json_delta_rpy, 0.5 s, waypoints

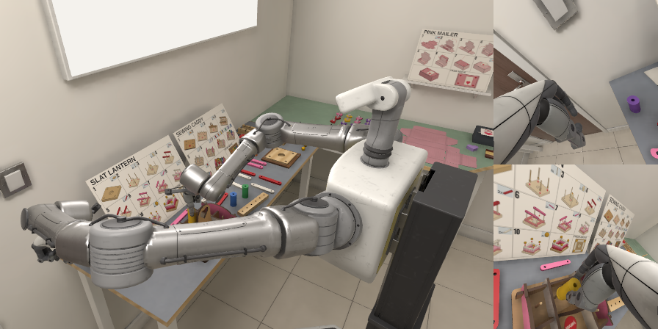R 626 114 923, -2 1 -100, 77 -64 -2, 12, tips 15 31 134, 16 70 135, 7 49 67, -11 40 67. L 702 549 972, 1 0 -100, -90 -43 0, 6, tips 17 -34 123, 18 -67 124, 7 -47 80, -11 -43 71. Base. Camera -120 757 1720, 52 -68 -52, -79 -61 2

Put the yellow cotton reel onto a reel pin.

{"right": {"position": {"x": 0.3, "y": -0.8, "z": -10.4}, "rotation": {"roll": 0.0, "pitch": -0.1, "yaw": 0.0}, "grip": 0.00, "thumb": {"thumb_x": 7.0, "thumb_y": 33.0, "thumb_z": -13.0}, "index": {"index_x": 6.3, "index_y": -31.8, "index_z": -13.9}, "middle": {"middle_x": 0.0, "middle_y": 0.0, "middle_z": 0.4}, "ring": {"ring_x": 0.0, "ring_y": -0.1, "ring_z": 0.0}}, "left": {"position": {"x": 0.3, "y": -0.5, "z": 0.1}, "rotation": {"roll": 0.1, "pitch": 0.0, "yaw": 0.0}, "thumb": {"thumb_x": 0.3, "thumb_y": 0.0, "thumb_z": 0.1}, "index": {"index_x": 0.1, "index_y": 0.8, "index_z": -0.1}, "middle": {"middle_x": -0.1, "middle_y": -0.3, "middle_z": 0.3}, "ring": {"ring_x": 0.0, "ring_y": 0.0, "ring_z": 0.1}}, "base": {"forward": 0.1, "left": 0.0, "turn_left": 0.0}}
